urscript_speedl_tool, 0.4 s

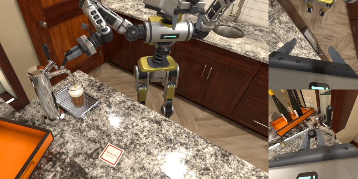R -288 524 757, -81 31 -50, -52 0 85, 23. L 266 415 879, 0 100 0, 99 0 17, 110. Camera 881, 3 69 72, 100 -4 0

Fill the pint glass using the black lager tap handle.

speedl(in_tool([0.051, -0.002, 0.061, 0.00, 0.00, 0.00]), a=5) # right
rq_move(255) # right
speedl(in_tool([0.000, 0.000, 0.000, 0.00, 0.00, 0.00]), a=5) # left
rq_move(0) # left
